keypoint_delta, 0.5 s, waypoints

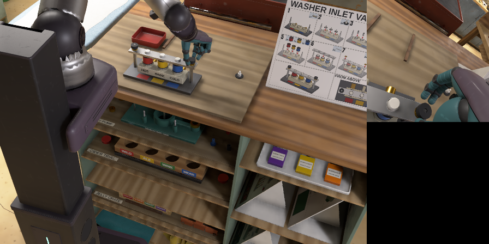R 54 853 1219, -1 100 0, 58 1 81, 30, tips 15 24 125, 24 69 125, 6 69 125, -10 40 66, -22 39 60. Base. Camera 1856, 2 68 73, 100 -3 0

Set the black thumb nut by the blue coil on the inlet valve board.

R498499497490501557518499445t500500500i500500500m500501501r500500500l501500499 B500500500
